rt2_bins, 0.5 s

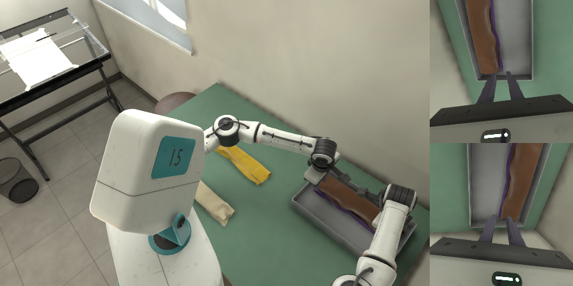R 697 -185 121, 29 -4 -96, 92 27 26, 30. L 628 53 121, 25 8 -97, -93 -27 -26, 30. Base. Camera 92 -300 1025, 24 61 -76, 89 -44 -7

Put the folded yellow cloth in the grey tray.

0 128 129 128 128 128 128 195 128 129 128 128 128 128 195 139 128 148
